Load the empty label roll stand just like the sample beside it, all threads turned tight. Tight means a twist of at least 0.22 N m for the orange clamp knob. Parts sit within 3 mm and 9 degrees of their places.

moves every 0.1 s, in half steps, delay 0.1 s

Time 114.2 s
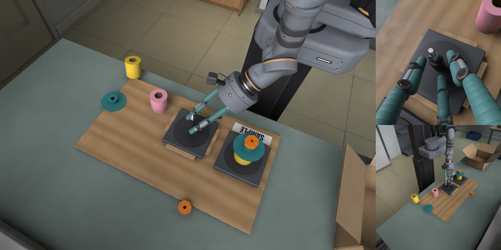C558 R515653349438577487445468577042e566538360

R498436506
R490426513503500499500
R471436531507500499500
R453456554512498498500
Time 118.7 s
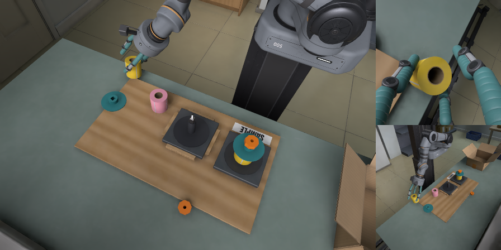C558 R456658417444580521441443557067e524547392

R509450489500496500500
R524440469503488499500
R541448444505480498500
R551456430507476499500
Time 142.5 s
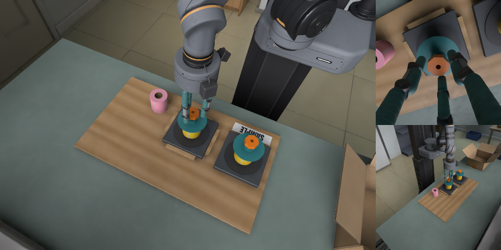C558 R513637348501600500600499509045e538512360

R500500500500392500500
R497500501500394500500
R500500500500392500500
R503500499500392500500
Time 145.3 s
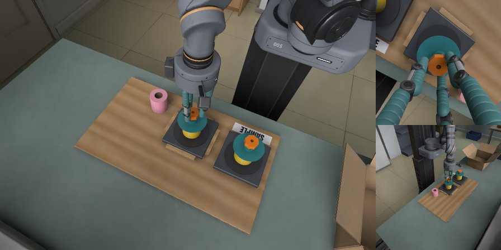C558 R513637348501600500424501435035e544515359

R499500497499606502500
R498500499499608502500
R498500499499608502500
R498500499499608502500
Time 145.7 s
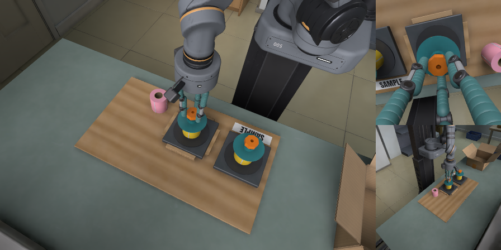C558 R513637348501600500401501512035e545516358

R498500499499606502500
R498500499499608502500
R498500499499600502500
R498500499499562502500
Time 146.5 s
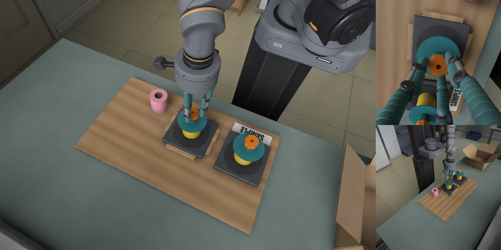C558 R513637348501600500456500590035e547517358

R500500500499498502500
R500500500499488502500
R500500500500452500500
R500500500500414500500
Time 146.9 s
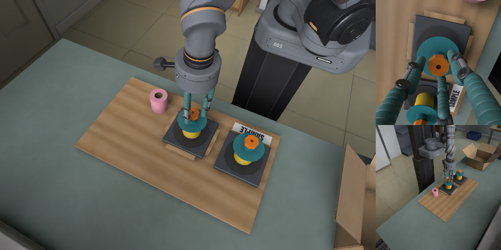C558 R513637348500600500441500581045e547517358

R500500500500396500500
R500500500502392501500
R500500500502392501500
R500500500500392500500
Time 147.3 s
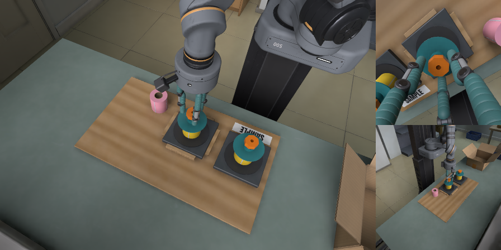C558 R513637348500600500401500514045e545516358

R499500502500392500500
R499500502500392500500
R500500500500392500500
R501500498500394500500
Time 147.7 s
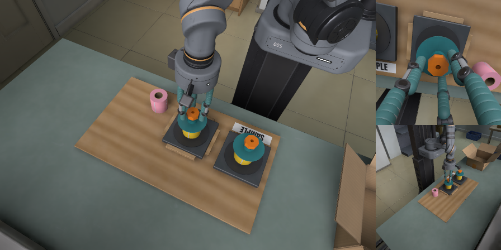C558 R513637348500600500422500437045e544515359

R500500500500392500500
R500500500502392501500
R500500500502394501500
R500500500500392500500e497498503
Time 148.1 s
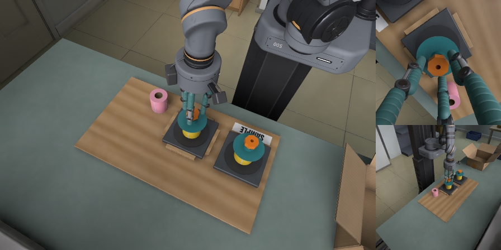C558 R513637348500600500494500400045e542513359

R500500500500394500500
R500500500500394500500
R500500500502392501500
R500500500502394501500
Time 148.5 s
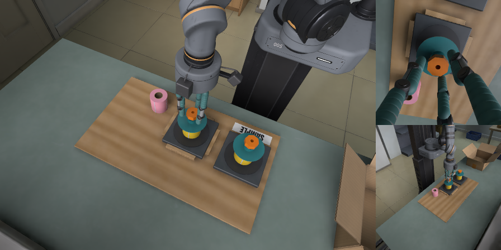C558 R513637348500600500569500428045e541513360

R500500500500394500500
R500500500501392498500
R500500500503392499500
R500500500500394500500
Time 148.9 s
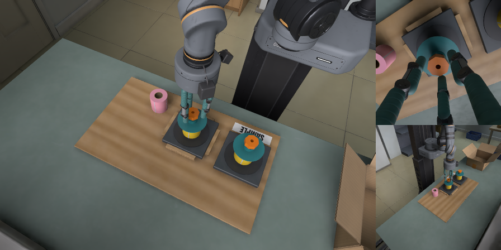C558 R513637348501600500600499501045e539512360

R502500501500392500500
R500500500500392500500
R500502500500394500500
R500502500500394500500
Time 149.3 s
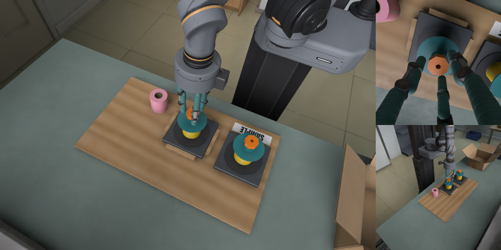C558 R513637348501600500567500574045e536511362

R500500500500394500500
R500498500500400500460
R500500500499440502460
R500500500499490502460
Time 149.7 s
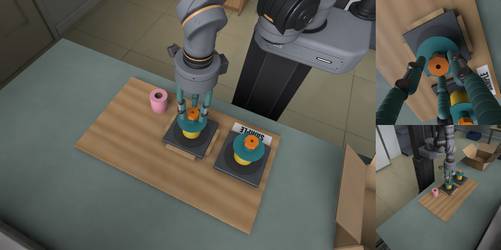C558 R513637348501600500509500600043e535511363

R500500500500546500460
R499500497500588500500
R499500497498606499500
R499500497498610499500e514504493
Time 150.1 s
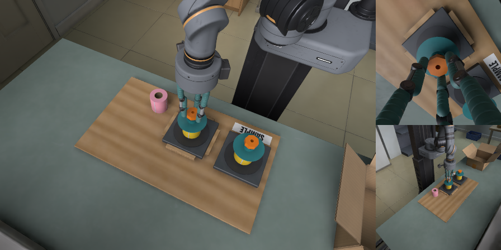C558 R513637348500600500557500582035e536511362

R498500499498608499500
R498500499498606499500
R498500499498606499500
R500500500498608499500
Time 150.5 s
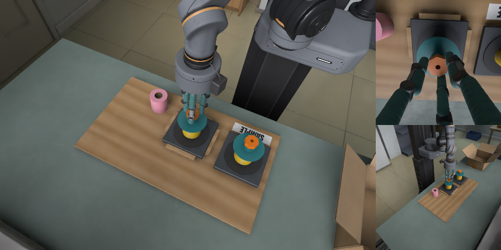C558 R513637348500600501599500514035e539512360

R500500500498608499500
R500500500498608499500
R500500500496608500500
R500500500497606501500
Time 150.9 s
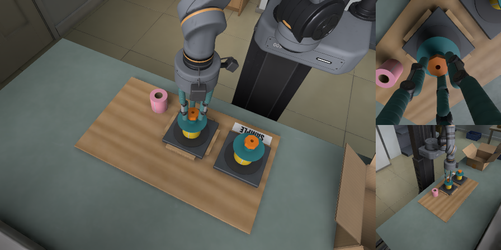C558 R513637348501600500577500436035e540513359

R500500500497606501500
R500500500497608501500
R500500500498608499500
R500500500497606501500
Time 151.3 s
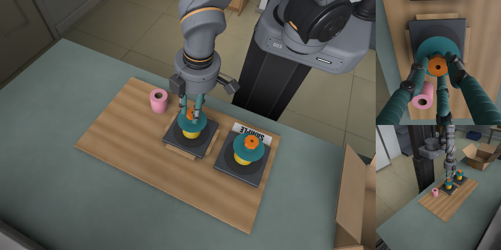C558 R513637348501600500506500400035e542514359

R500500500497608501500
R500500500498610499500
R500500500497606501500
R501500498497606501500
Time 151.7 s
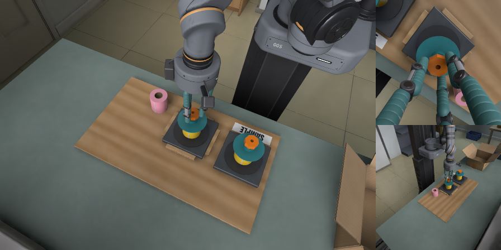C558 R513637348500600500431500428035e544515359

R501500498498608499500
R501500498498608499500
R501500498497606501500
R501500498497606501500
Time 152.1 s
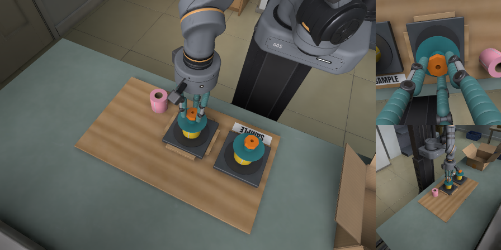C558 R513637348500600501400500491035e545516358

R501500498497608501500
R501500498497608501500
R499500497497608501500
R499500497497602501500
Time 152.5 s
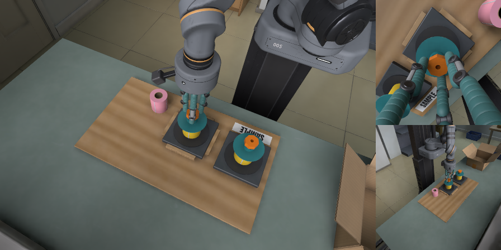C558 R513637348501600501433500574035e546517358

R499500497497562501500
R499500497497520501500
hold
hold
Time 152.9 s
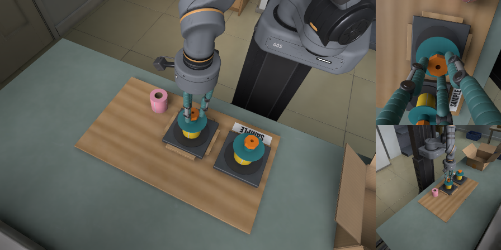C558 R513637348501600501456500590035e547517358

R499500497499496502510
R499500497499488502500
R499500497497450501500
R500500500500412500500
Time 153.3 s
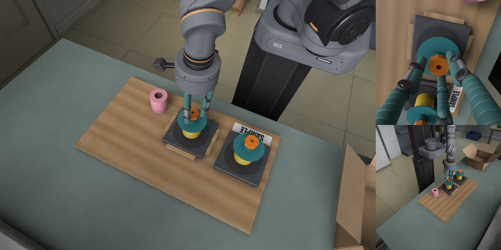C558 R513637348500600500442500581045e547517358

R499500502500396500500
R500500500500392500500
R500500500500392500500
R500500500502392501500
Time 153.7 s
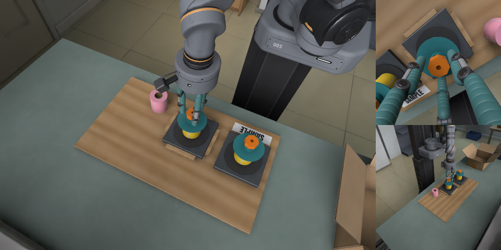C558 R513637348500600500401500513045e545516358

R500500500500394500500
R500500500500392500500
R499500502500392500500
R500500500500392500500
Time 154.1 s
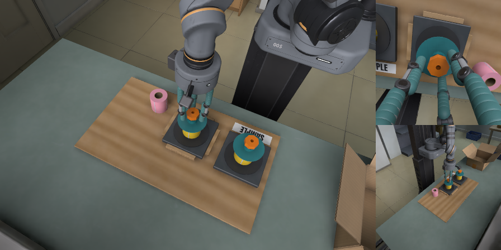C558 R513637348500600500423500437045e544515359

R500500500500392500500
R500500500500394500500
R500500500502394501500
R500500500502392501500
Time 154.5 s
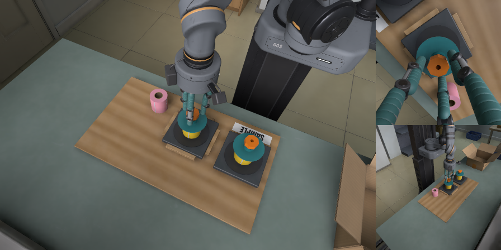C558 R513637348500600500494500400045e542514359

R502500501500392500500
R500500500500394500500
R500500500500394500500
R500500500500392500500
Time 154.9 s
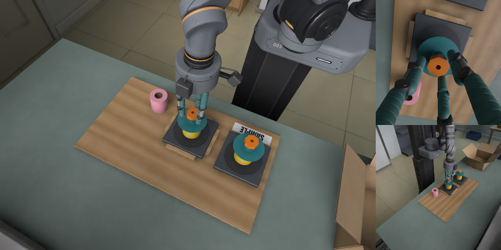C558 R513637348500600500569500427045e540513360

R500500500502392501500e496500500
R500500500502392501500
R501500498500392500500
R500500500500394500500
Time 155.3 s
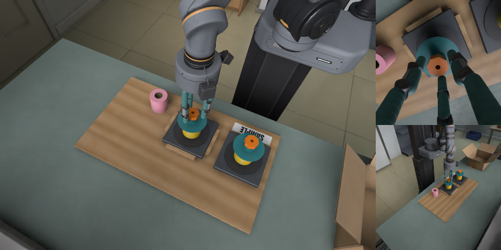C558 R513637348500600500600500501045e539512360

R499500502502394501500
R500500500502392501500
R501500498500392500500
R500500500500392500500
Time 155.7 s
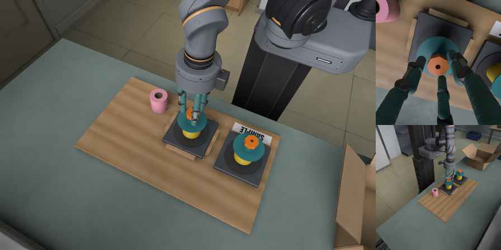C558 R513637348500600500567500574045e537512362

R500500500502394501500
R500500500502400501460
R500500500500440500460
R500500500498490499460
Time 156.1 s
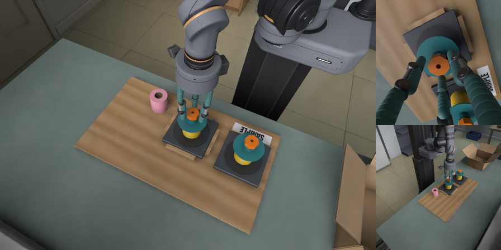C558 R513637348500600500507500600040e535511363

R500500500498546499460e508502492
R500500500501588498500
R501500498501604498500
R501500498498610499500
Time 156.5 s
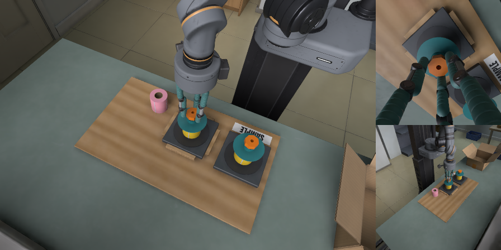C558 R513637348501600500547500588035e536511362

R501500498498612499500
R501500498498608499500
R501500498498608499500
R501500498498606499500
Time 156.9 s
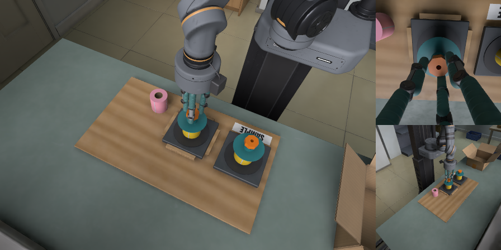C558 R513637348500600500599500514035e538512360

R501500498498608499500
R501500498498610499500
R499500497498608499500
R499500497497608501500
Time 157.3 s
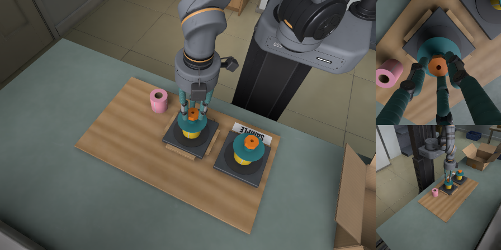C558 R513637348501600501578500437035e540513359

R499500497497608501500
R499500497497608501500
R499500497497606501500
R498500499497608501500
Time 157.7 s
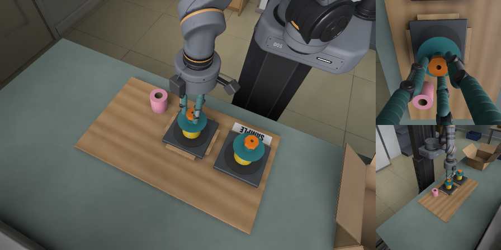C558 R513638348501600501506501400035e542514358

R498500499497608503500
R498500499497606503500
R498500499497606501500
R498500499499608502500
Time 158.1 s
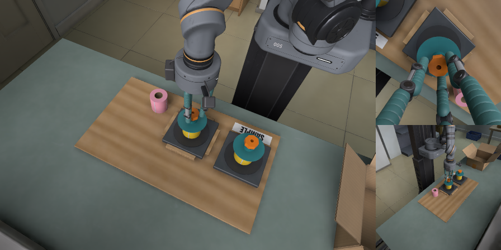C558 R513638348501600500432501427035e543515358

R498500499499608502500
R498500499499608502500
R498500499499606502500
R500500500499608502500
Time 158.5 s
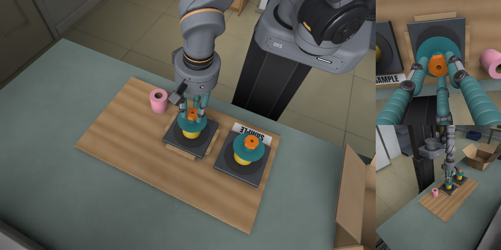C558 R513638348501600500400501501035e545516358

R499502502499608502500
R500502500499606502500
R500502500499608502500
R500502500497602501500
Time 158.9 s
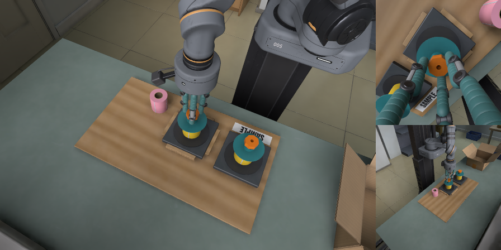C558 R513638348501600500432500574035e546517358

R500502500499562502500
R500500500499520502500
hold
hold
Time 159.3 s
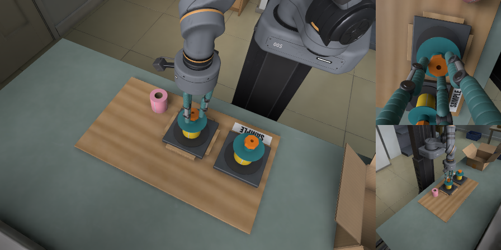C558 R513638348501600500455500589035e547518358

R500500500500498500510
R500500500500490500500
R500500500499452502500
R500500500499414502500
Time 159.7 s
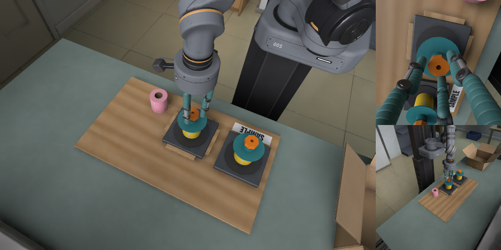C558 R513638348500600500441500581045e547517358

R502500501500398500500
R500500500500394500500
R500500500500394500500
R500500500502394501500
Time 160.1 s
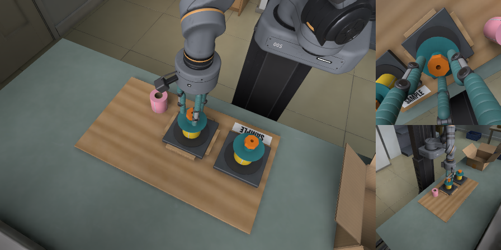C558 R513638348500600500403500525045e546517358

R500500500502396501500
R498500499500394500500
R500500500500396500500
R500500500500394500500
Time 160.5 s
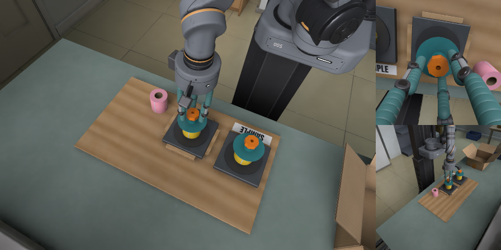C558 R513638348500600500421500439045e544515358

R500500500500396500500
R500502500500396500500
R500500500500396500500
R500500500502394501500
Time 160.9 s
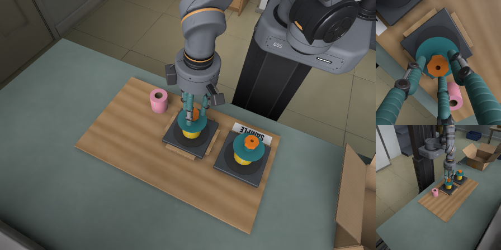C558 R513638348500600499489499401045e542514359

R498500499502394501500
R500500500500394500500
R500500500500396500500
R500500500500394500500
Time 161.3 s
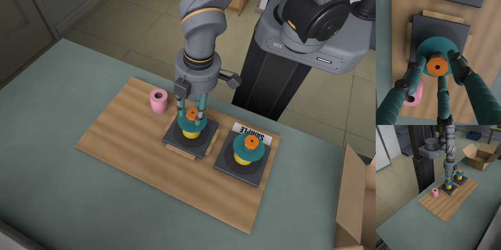C558 R513638348500600500564500423045e540513359

R501500498502394501500
R500500500502394501500
R500500500500396500500e495500502
R500500500501396498500
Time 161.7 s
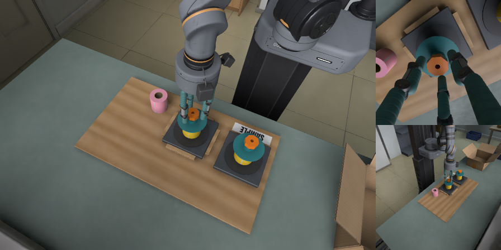C558 R513638348500600500599500483045e539513360

R500500500502394501500
R500500500502396501500
R500500500500396500500
R500500500500402500460
